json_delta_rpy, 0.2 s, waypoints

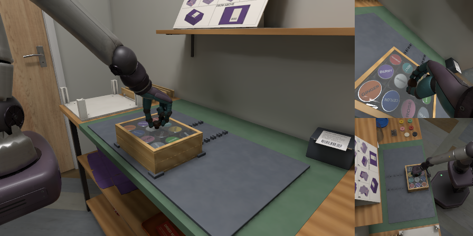R 466 15 113, -1 1 -100, 100 1 -1, 22, tips 17 27 126, 22 65 127, 4 63 127, -10 41 66, -21 39 59. Base. Camera 93 -549 394, 59 72 -37, 77 -64 -1

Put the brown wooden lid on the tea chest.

{"arm": {"position": {"x": 0.5, "y": 0.7, "z": -2.3}, "rotation": {"roll": 0.1, "pitch": 0.0, "yaw": 0.0}, "grip": 0.07, "thumb": {"thumb_x": -1.0, "thumb_y": 20.4, "thumb_z": -6.0}, "index": {"index_x": -0.5, "index_y": -7.5, "index_z": -1.8}, "middle": {"middle_x": 1.1, "middle_y": -15.1, "middle_z": -6.7}, "ring": {"ring_x": 0.0, "ring_y": 0.0, "ring_z": -0.3}, "little": {"little_x": 0.3, "little_y": 0.0, "little_z": 0.0}}, "base": {"forward": -0.1, "left": -0.1, "turn_left": 0.0}}
